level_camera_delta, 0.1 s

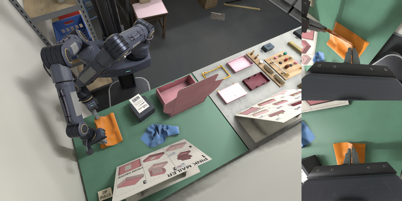R -287 867 182, 25 97 -4, -89 22 -40, 2. L -352 864 332, 24 83 -50, -62 53 58, 2. Base. Camera 1754, -3 89 45, 100 3 0

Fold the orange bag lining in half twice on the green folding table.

R489521495502501497498 L491519497507516493503 B500500500
